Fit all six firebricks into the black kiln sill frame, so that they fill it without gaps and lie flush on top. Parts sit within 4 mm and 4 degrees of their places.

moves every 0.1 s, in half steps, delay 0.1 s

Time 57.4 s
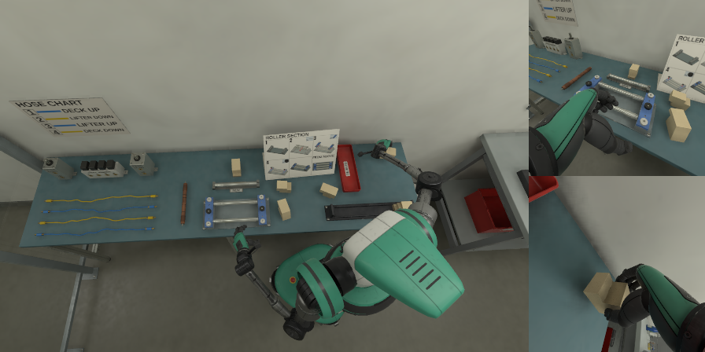C566 R682857454560580492515499599044t516518625i521577625m504577626r488576622l473573609e682777366 L483830323543579544572500430076t515499625i521408626m504407625r488407622l472406607e534824227

R550432484498478499500t499525494i499486498
R568462478498470499500
R578486473498466499500
R581496470497464501500
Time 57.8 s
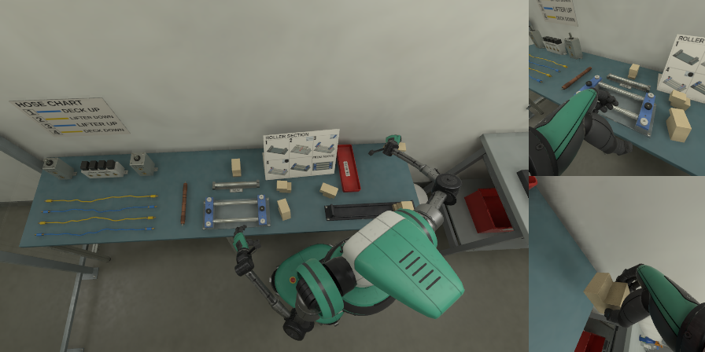C566 R692843450560580502498499600044t516517625i521577626m504576626r487576622l473573609e697766354 L483830322543579544572500430076t515499625i521408626m504407625r488407622l472406607e534824227

R581494470499462502500
R580494472499462502500
R565494479500472500500
R534496487500486500500
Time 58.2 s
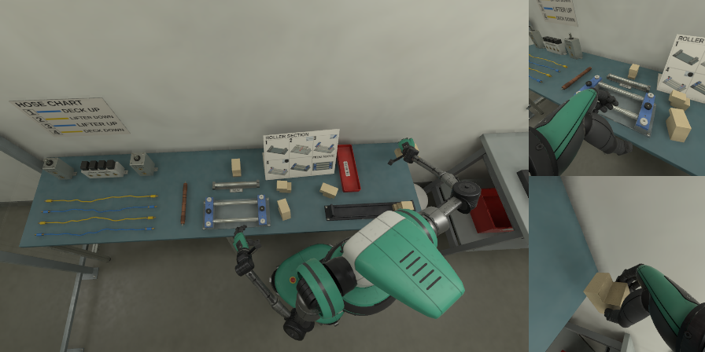C566 R706842446558580515475500597044t516517625i520577626m504576626r487576622l473573609e703759345 L483830322543579544572500430076t515499625i521408626m504407625r488407622l472406607e534824227

Rt498524494i500487497r501496499
hold
hold
Rt499528493i500486498
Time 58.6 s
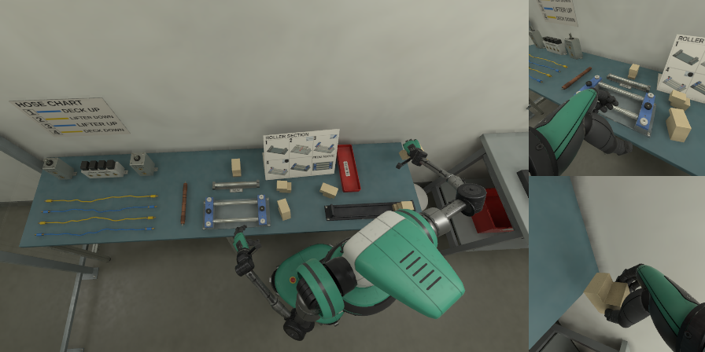C566 R710842445557580519469500595044t515517624i521577625m504576625r488576621l473573609e705757343 L483830322543579544572500430076t515499625i521408626m504407625r488407622l472406607e534824227

Rt500530492i500485497m501491497 B499504499
R500498500 B498510497
B497517494
Rm500491498 B496523491
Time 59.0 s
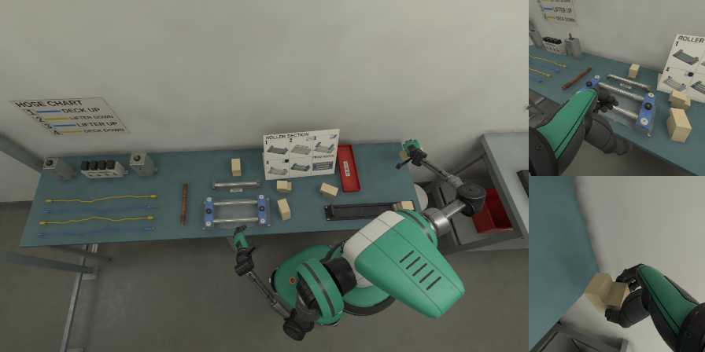C566 R710842444557580518469500595044t515517624i521577625m504576625r488576621l473573609e703757341 L483830322543579544571500430076t515499625i521408626m504407625r488407622l472406607e532824226

B494530488
B493536486
B492542484
B491547483
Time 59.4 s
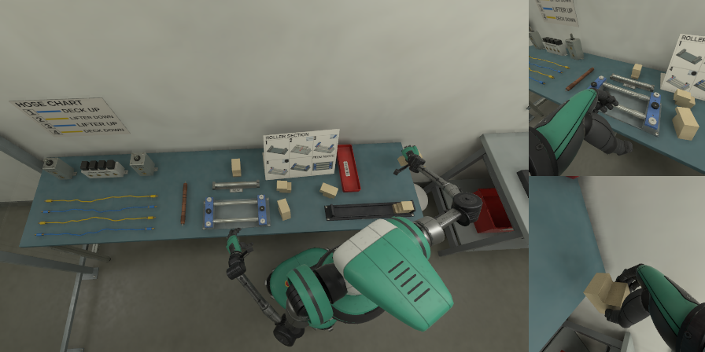C566 R706842432558580517472500596044t515517624i521577625m504576625r488576621l473573609e696757331 L475830318544579542569500428076t515499625i521408626m504407625r488407622l472406607e521824221

B490550481
B490553480
B489555479
B489557479
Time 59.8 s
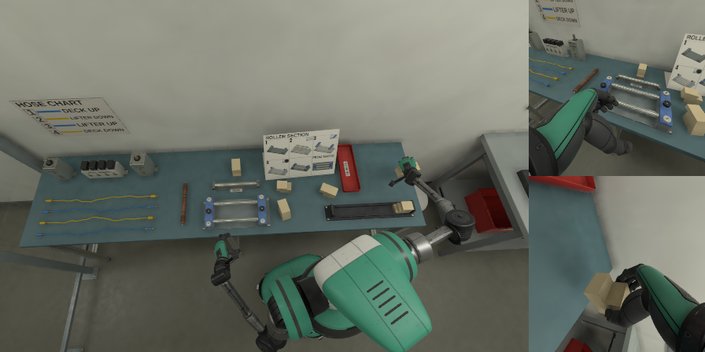C566 R697842414558580514477500597044t515517624i521577625m504576625r488576621l473573609e683757313 L461830312546579540565500424076t515499625i521408626m504407625r488407622l472406607e502824212

B489556479
B490555480
B490553480
B491551481
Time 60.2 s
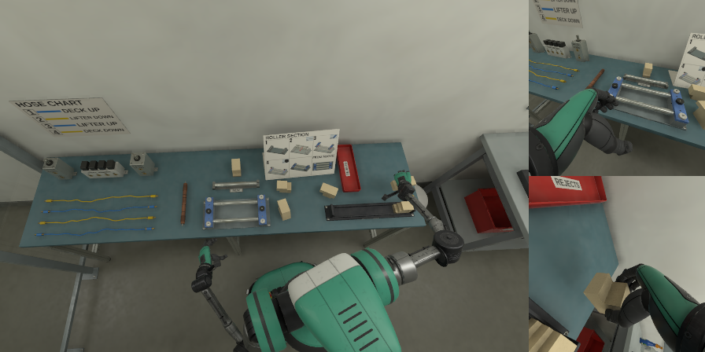C566 R687841393559580510483500599044t515517624i521577625m504576625r488576621l473573609e666757293 L444830305549579537561500421076t515499625i521408626m504407625r488407622l472406607e480824204

B491547482
B492542485
B492536486
B494531489
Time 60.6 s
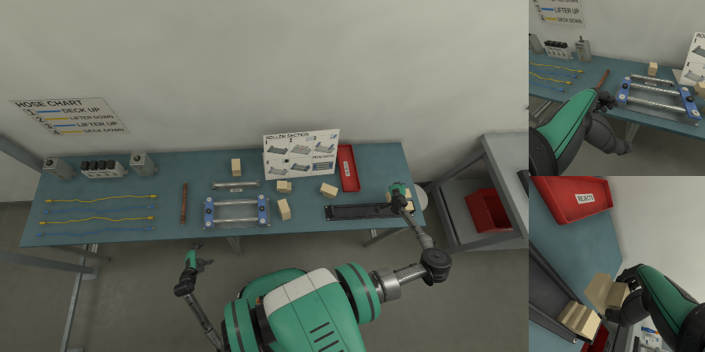C566 R676841376560580507488500599044t515517624i521577625m504576625r488576621l473573609e651757278 L430830300551579535557500418076t515499625i521408626m504407625r488407622l472406607e461824197

B495524491
B497517494
B498509496
hold
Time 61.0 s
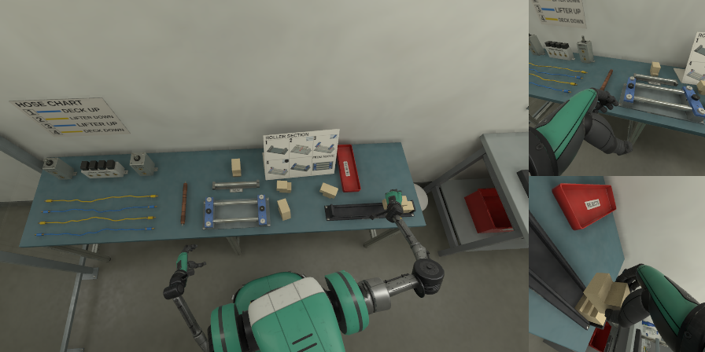C566 R670841367560580506491500600044t515517624i521577625m504576625r488576621l473573609e642757269 L422830298552579533554500416076t515499625i521408626m504407625r488407622l472406607e450824194

hold
hold
hold
hold
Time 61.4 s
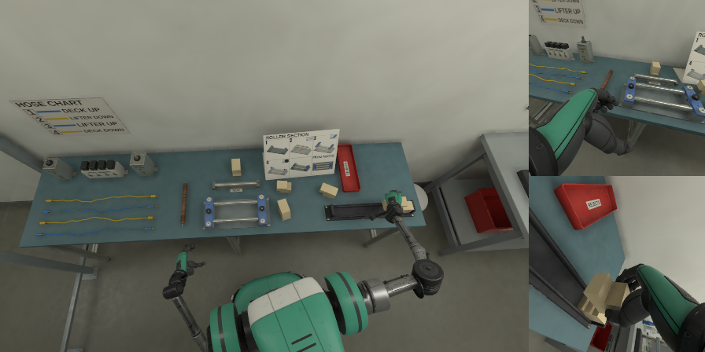C566 R671842367560580506491500600044t515517624i521577625m504576625r488576621l473573609e642757269 L422830298551579533554500416076t515499625i521408626m504407625r488407622l472406607e450824194

hold
hold
hold
hold
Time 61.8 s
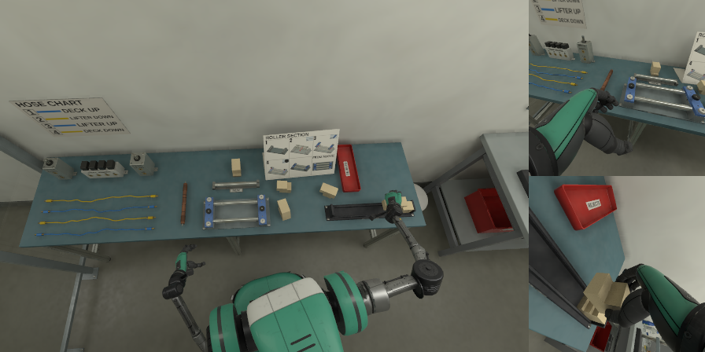C566 R670841366560580506491500600044t515517624i521577625m504576625r488576621l473573609e642757269 L422830298552579533554500416076t515499625i521408626m504407625r488407622l472406607e450824194

R504528501
R510558502
R512578502
R512572502
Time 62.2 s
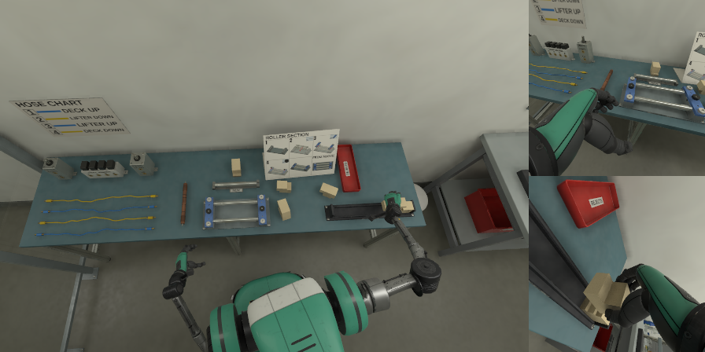C566 R672847367560580505491500600044t515517624i521577625m504576625r488576621l473573609e642760271 L422830298551579533554500416076t515499625i521408626m504407625r488407622l472406607e450824194

R506548502
R502518501
R500500500
hold
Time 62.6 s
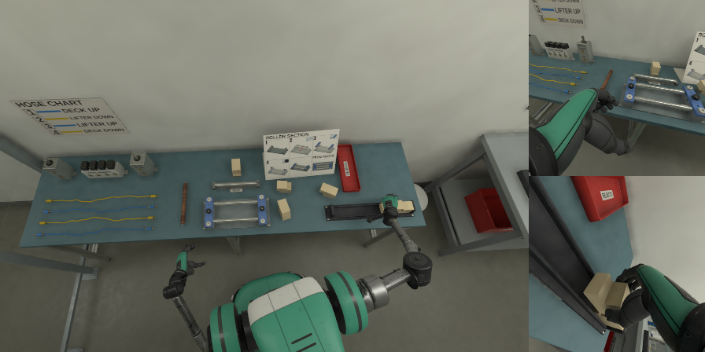C566 R674858367560580505491500600044t515517624i521577625m504576625r488576621l473573609e640765276 L422830298551579533554500416076t515499625i521408626m504407625r488407622l472406607e450824194

hold
hold
hold
R500502500
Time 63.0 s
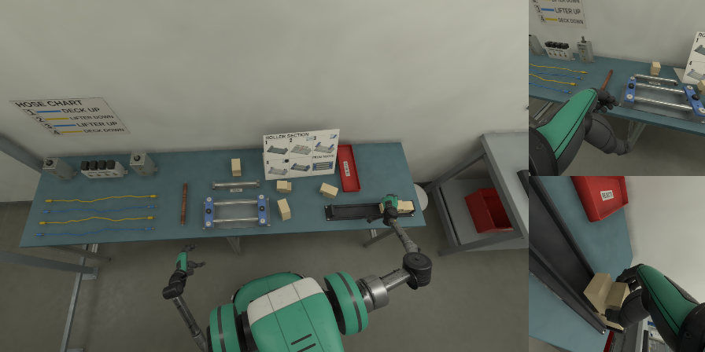C566 R673858367560580505491500600044t515517624i521577625m504576625r488576621l473573609e640765276 L422830298551579533554500416076t515499625i521408626m504407625r488407622l472406607e450824194

R500506500
R501510503
R501510503499502497500
R501510503
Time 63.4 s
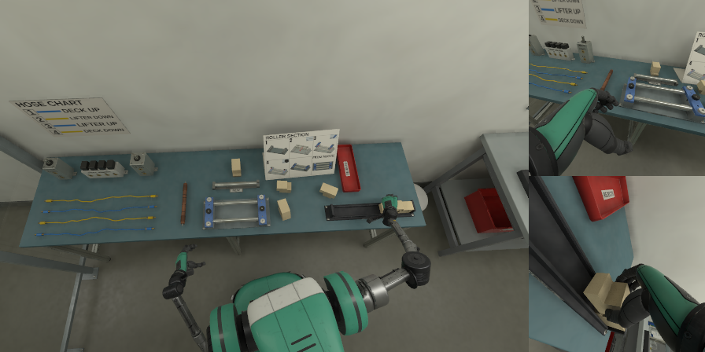C566 R674860368560580505492500600044t515517624i521577625m504576625r488576621l473573609e639766278 L422830298551579533554500416076t515499625i521408626m504407625r488407622l472406607e450824194

R499510502
R502510501
R503510499
R503510499
